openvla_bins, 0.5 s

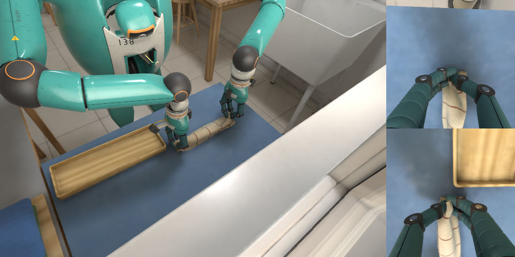R -52 46 715, -5 62 78, -56 -67 49, 0, tips 0 -11 145, 12 1 147, -12 2 146. L 136 -53 805, -5 62 78, 57 66 -49, 0, tips 0 7 144, 12 3 145, -12 -5 146. Base. Camera 615, 5 -62 -78

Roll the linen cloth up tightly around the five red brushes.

128 129 128 128 128 128 36 128 113 133 128 150 132 128 147 132 128 129 129 128 128 128 35 128 144 132 128 107 131 128 112 132 128 128 128
